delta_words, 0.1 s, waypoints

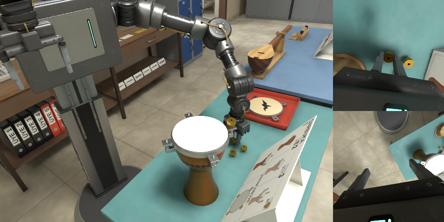R -330 235 539, 0 100 0, 80 0 60, 110. L 242 756 815, 0 100 0, 55 0 -83, 26. Base. Camera 780, -6 57 82, 100 10 0

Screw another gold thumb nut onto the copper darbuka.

R left 1 near 1 L left 10 up 80 near 10 tipaway 0 close 6 B500500500
